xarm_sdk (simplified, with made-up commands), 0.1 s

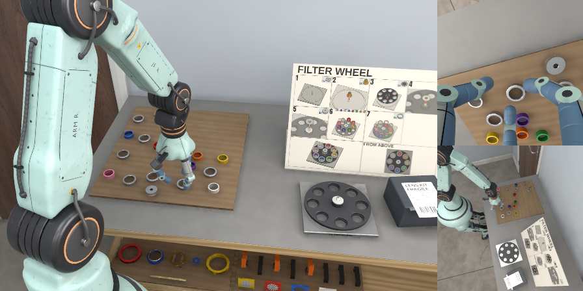R 313 -157 75, -1 -1 -100, 79 62 -1, 44, tips 0 -33 146, 24 14 146, -25 14 146. Base. Camera -483 -313 829, 78 5 -63, 5 -100 -2
arm.set_servo_cartesian([312.7, -156.6, 75.1, -179.4, 0.0, 128.0])
arm.set_gripper_position(265)
arm.move_thumb(0.0, -33.4, 146.5)
arm.move_index(24.3, 14.2, 146.5)
arm.move_middle(-25.0, 14.4, 146.3)
base.move(0.0, 0.0, 0.0)

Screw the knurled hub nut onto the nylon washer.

arm.set_servo_cartesian([316.9, -108.7, 73.1, -179.9, -0.1, 129.5])
arm.set_gripper_position(237)
arm.move_thumb(0.0, -32.4, 146.5)
arm.move_index(25.3, 14.2, 146.5)
arm.move_middle(-25.0, 14.4, 147.3)
base.move(-0.1, 0.0, 0.0)
